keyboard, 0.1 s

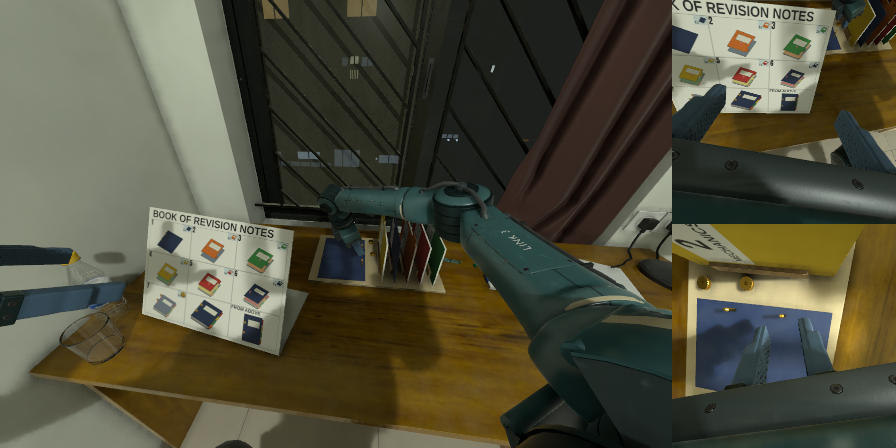R 71 453 552, 39 91 17, 22 8 -97, 30. L -304 195 190, 31 63 71, 90 5 -44, 110. Base. Camera 1308, 0 55 84, 100 0 0

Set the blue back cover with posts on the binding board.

R> d2 f4 w4 q1 l4
